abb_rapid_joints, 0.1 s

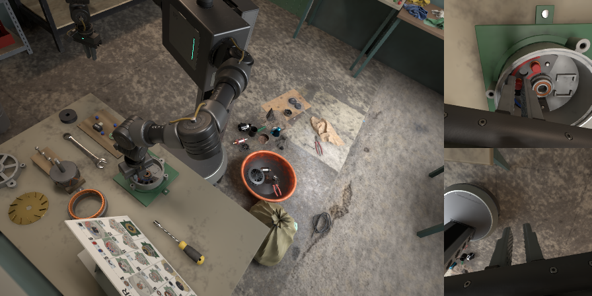R joints 114 48 -123 128 -69 4 -50, 416 -323 122, 0 0 -100, 60 -80 0, 18. L joints 100 39 -123 105 -62 0 -112, 500 312 39, 1 1 -100, -100 -8 -1, 11. Torso joints 728. Base. Camera 646 783 973, -45 -37 -81, -80 58 18
T_ROB_R: MoveAbsJ [113.9,47.7,-123.0,128.2,-68.8,3.5,-50.1], vmax, fine, tool0;
T_ROB_R: g_MoveTo 17.5;
T_ROB_L: MoveAbsJ [100.1,39.4,-123.2,104.9,-62.1,0.3,-112.2], vmax, fine, tool0;
T_ROB_L: g_MoveTo 10.6;
Set_torso [728.3];
Set_base [0.0,0.0,0.0];

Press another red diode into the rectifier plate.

T_ROB_R: MoveAbsJ [114.0,47.6,-122.9,127.9,-68.8,3.8,-50.1], vmax, fine, tool0;
T_ROB_L: MoveAbsJ [99.5,39.5,-123.4,104.5,-61.8,0.2,-112.6], vmax, fine, tool0;
T_ROB_L: g_MoveTo 0.0;
